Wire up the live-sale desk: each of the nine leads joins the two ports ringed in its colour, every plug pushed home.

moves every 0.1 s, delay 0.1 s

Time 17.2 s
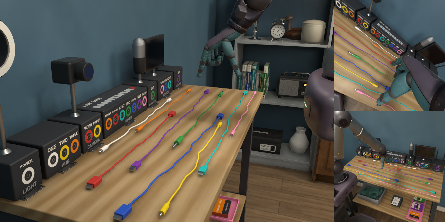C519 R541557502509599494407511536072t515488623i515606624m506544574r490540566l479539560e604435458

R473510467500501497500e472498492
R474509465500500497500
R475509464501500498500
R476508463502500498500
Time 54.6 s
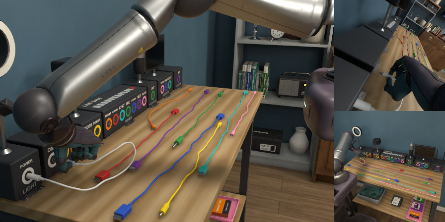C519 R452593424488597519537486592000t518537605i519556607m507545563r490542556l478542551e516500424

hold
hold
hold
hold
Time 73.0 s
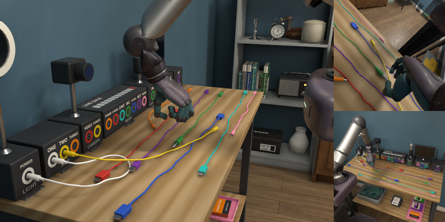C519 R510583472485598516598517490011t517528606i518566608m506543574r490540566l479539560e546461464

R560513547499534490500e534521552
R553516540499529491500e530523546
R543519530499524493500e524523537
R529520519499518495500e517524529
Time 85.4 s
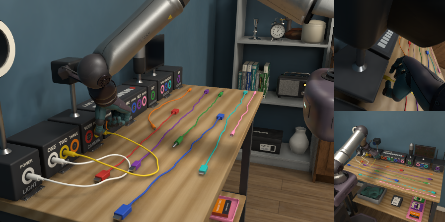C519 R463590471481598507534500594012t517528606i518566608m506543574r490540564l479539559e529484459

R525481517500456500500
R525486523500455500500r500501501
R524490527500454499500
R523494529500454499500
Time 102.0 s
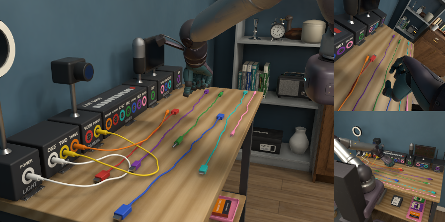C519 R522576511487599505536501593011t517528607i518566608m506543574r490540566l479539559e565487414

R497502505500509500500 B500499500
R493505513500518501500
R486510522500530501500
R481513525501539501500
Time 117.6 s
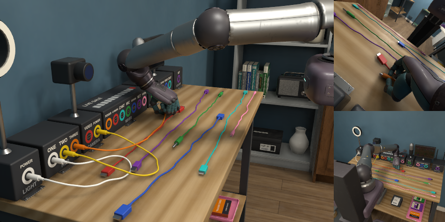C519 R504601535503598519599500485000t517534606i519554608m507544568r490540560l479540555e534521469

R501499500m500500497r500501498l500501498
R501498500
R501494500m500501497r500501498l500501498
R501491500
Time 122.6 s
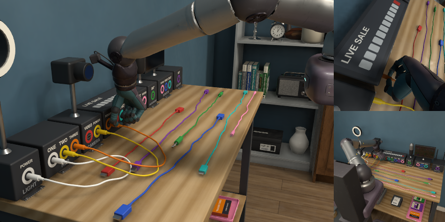C519 R469593484468591476544537582000t517534607i519554609m507545563r490544555l478542550e547502431

Rt504519488i505480485
Rt504521487i505478483
hold
R498499503
R496498503
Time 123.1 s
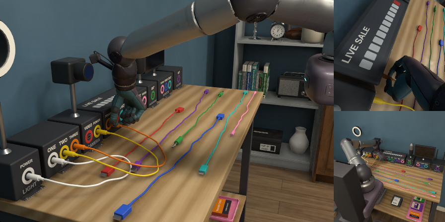C519 R469593484468591476543537582000t517534607i519554609m507545563r490544555l478542550e547502431

R494498504
R493498504
R492498504
R490497504
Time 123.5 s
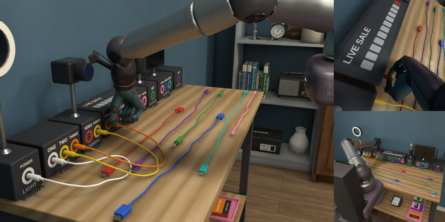C519 R468592484468592476544537582000t516534607i519554609m507545563r490544555l478542550e546502431

R490497504
hold
R496498502
R501499501
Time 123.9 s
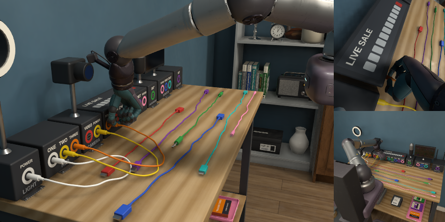C519 R467592485468592476544537582000t515535607i519554610m507545563r490544555l478542550e545503433

R503499500
R504499500
hold
hold
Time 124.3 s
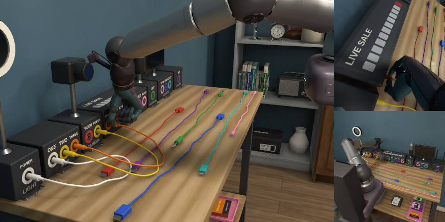C519 R467592485467591476544537582000t516534607i519554610m507545563r490544555l478542550e546502432

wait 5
Rt503521486i505479483
hold
hold
Rt501511494i502488493
Rt501500500i500499500
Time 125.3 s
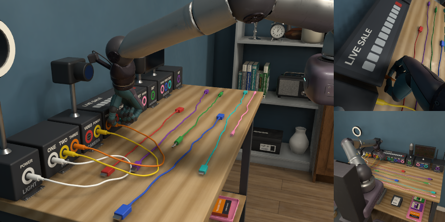C519 R467592485467591476543537582000t516534607i519553610m507545563r490544555l478542550e546502432

Rt500498500i499502500
Rt500496500i499504500
Rt500491499i499513498m500499503r500499502l500499501
Rt499486500i498518497m500499506r500498506l501498505
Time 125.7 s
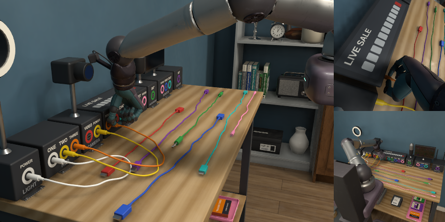C519 R468592485467591476544537582005t517531607i518557610m507545563r490544555l478542550e546502432

Rt500493500i499511498m500500506r500498504l500499504
Rt500500499i499503499m499500506r500498506l501498504
R505495501500503500500m499500506r500499505l501499504e502502496
R511488502502507499500r500499505l501499504
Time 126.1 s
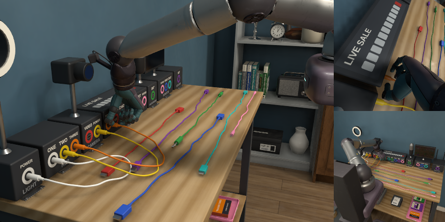C519 R468592485467591476544537582019t516523607i517570608m506544571r490541562l478539556e546502432

R521480508503514498500r500500502
R531475517505522497500r500500502
R539475531506530495500r500500501l500500501
R544481546507535494500
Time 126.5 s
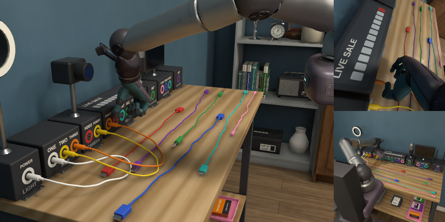C519 R473587487466593483555534576018t516524606i517570607m506544574r490540565l479539559e548500429

R546488557507539492500e488508518
R547493562506540491500e482515527
R546497564505541490500
R546499564504541490500
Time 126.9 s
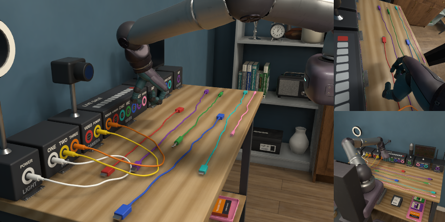C519 R490582507473596507587522543018t516524606i517570607m506544574r490540566l479539559e546501433

R545504564503540489500
R544510564502540489500
R541516558501537490500e480526566
R534521549500532491500e486525563
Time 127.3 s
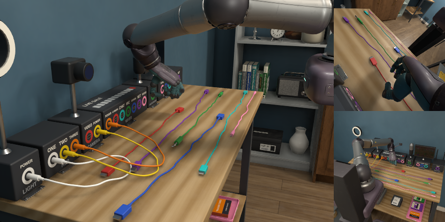C519 R505584529491598519600509499018t516524606i517570607m506544574r490540566l479539559e538507450

R525523536500526493500e491525553
R516523523499519495500
R509518512499513497500
R505511505
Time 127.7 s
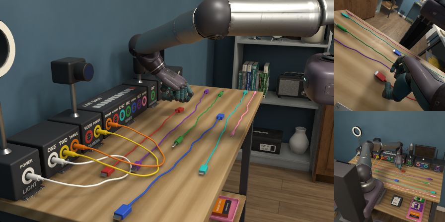C519 R513592541505598519595501470018t516524606i517570607m506544574r490540566l479539559e534515468

hold
hold
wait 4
R500499501
hold
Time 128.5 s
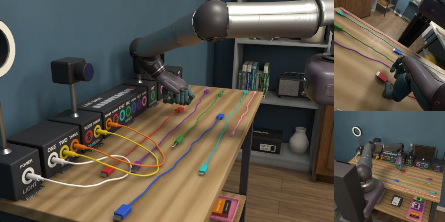C519 R514594541506598518594500466018t516524606i517570607m506544574r490540566l479539559e534517472

hold
hold
R503506504500501500500
R505512508500502500500
R506517510500503500500
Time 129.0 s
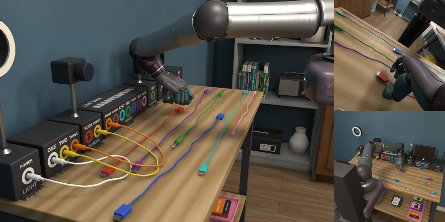C519 R514594542506598518594500466018t516524606i517570607m506544574r490540566l479539559e534517473

R505517508
R503515505
R502512502
R501507500
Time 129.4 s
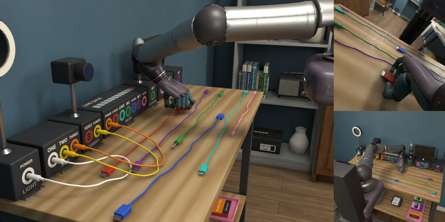C519 R515600545507598518593500464018t516524606i517570607m506544574r490540566l479539559e534520476

hold
R501501500
hold
Rt501500501
hold
Rt501504501i501495501
hold
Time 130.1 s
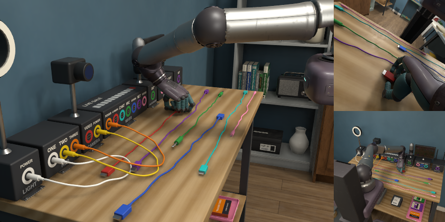C519 R515602545507598518593500464018t517524606i517570607m506544574r490540566l479539559e534521477

Rt500504500i500495500
Rt500503500i500495500
Ri500495500
Rt500498500i501495500
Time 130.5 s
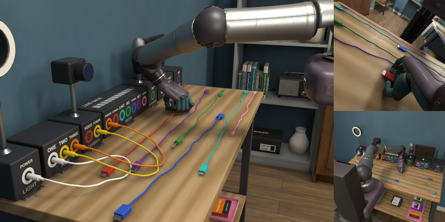C519 R515602545507598518593500464011t517528606i518564608m506544574r490540566l479539559e534521477

Rt500497500i501495500
Rt500502499i500497498
Rt501510497i501494496m500500498r500500497l500501498
Rt501516494i502490493m500500497l501500497
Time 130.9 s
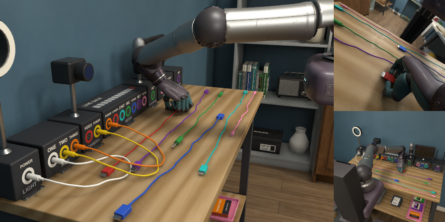C519 R515602545507598518593500464010t517527606i518560608m506544574r490540566l479539559e534521477

Rt501515494i502487493m500500497r500500497l501500497
R502500500t501515493i503485492m500500497r500500497l501501497
Rm500500497r500500497l501500498
R502500500m500500497r500500497l500500498
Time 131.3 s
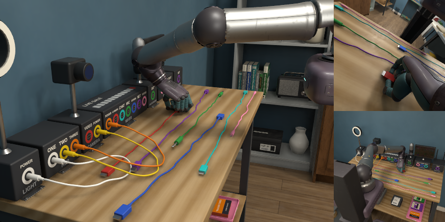C519 R515602545507598518593500464007t518531606i518561608m506544570r490540562l479539556e534521477

R506498503500496500500m500500497r500500497l500500498
R513496509500490500500
R520493518500480500500m500500497r500501498l500501498
R525491529500471500500t500510495i502488494r500501498e500499478
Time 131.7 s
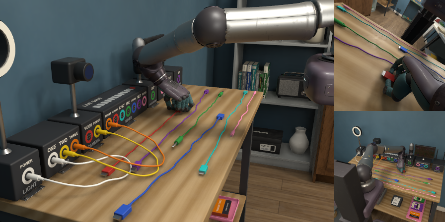C519 R516601546506598518595500467007t518531606i518562608m506544567r490540559l479540553e534520475

R526492540500464500500t500505497i501492496m500500497l500501498
R524495548500460500500t500507496i501490495m500501498r499501498
R520497551501460499500t500509496i502489495l500501499
R515498552501461499500t500510495i502487494r499502499
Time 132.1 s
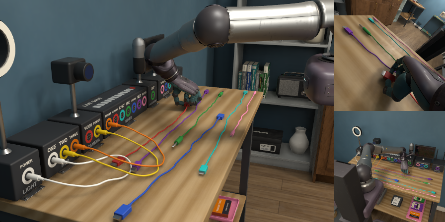C519 R524599557499598519600501504007t518531606i518562608m506544563r490541557l479541551e534519469

R511499550501467500500t501512494i503486492
R509500548501475500500t501513493i503485491e499501520
R507501550501485500500t501514492i503484490e500505531
R507501555e502509542
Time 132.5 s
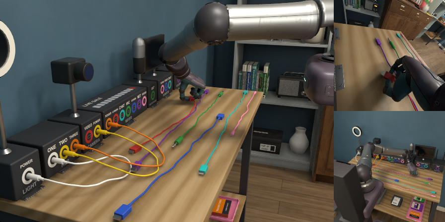C519 R528599574492598517591500542007t518531607i518561608m506545563r490543556l478542551e534518472

R507503557t501512494i502486492e504510552
R508504554t501507496i496490494e506511552
R507504546t502506497i495491495e508509544
R505504535t502507496i497490494e508508534
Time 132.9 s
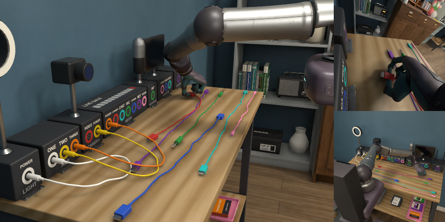C519 R530600592491598517588499548007t517531606i523561609m506545563r490543556l478542551e535521487

R504503523t501506496i500490495e506506523
R502503512t500505497i501492496e504504512
Re502503504
hold
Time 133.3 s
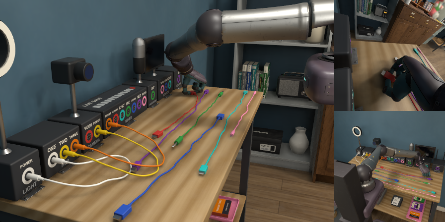C519 R531601601491598517588499548007t519531607i518561608m506545563r490543556l478542551e537523496

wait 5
R501500499
hold
hold
Rt500503498i501496498
Rt500500501i500499500
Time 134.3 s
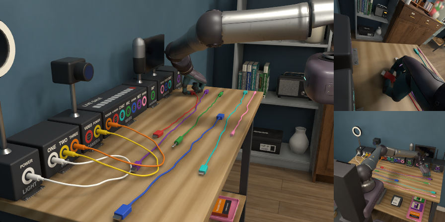C519 R531601602491598517588499548007t519531607i518561608m506545563r490543556l478542551e537524496

Rt500498500i500502500
R501498500t500495500i500504500
R502490499500506500500t499493500i499507500m500499503r500499502l500499501
R505480498500514500500i499507500m500500506r501497503l501498505
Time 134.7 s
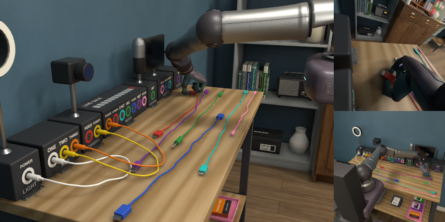C519 R531601601491598517588500548012t519527607i518565608m506545563r490543556l478542551e537523496

R515469493500524501500t498499500i499503500m500500506r500498506l500499504
R527465488500531501500i500500499m500500506r500499504l501498504
R539469481499537500500m500499505l500499504
R548477478499539500500m500499504r500500502l501499504e501488508
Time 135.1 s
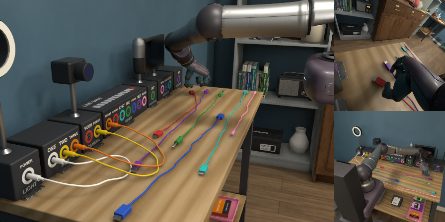C519 R536592599495598519598500522017t517525607i517569608m506544571r490540561l478539556e537519498

R551491477499539500500r500500502
R548502478499536500500r500500502
R536511483499530500500m500500501r500500502
R524515489500523500500r500500502
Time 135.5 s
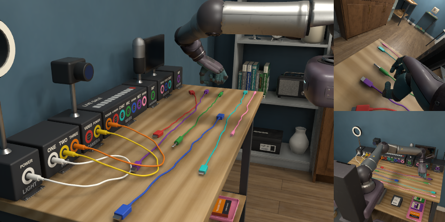C519 R553589592503598519598501479016t517525607i517569608m506543574r490540564l479539559e538516501

R513513494500514500500r500500502
hold
hold
hold
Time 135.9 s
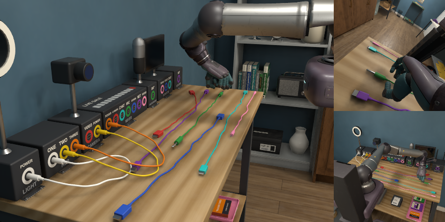C519 R557593590506598518593501463016t517525607i517569608m506543574r490540566l479539559e539518504

hold
R503505503t500502499i500498499
R504510507t501507498i501493498m500500498r500500498l500501499
R505515509499501499500t501503499i501497499m500501500r500500499l500501500
R505516509t501508498i501493498m500500498r500500498l500501498
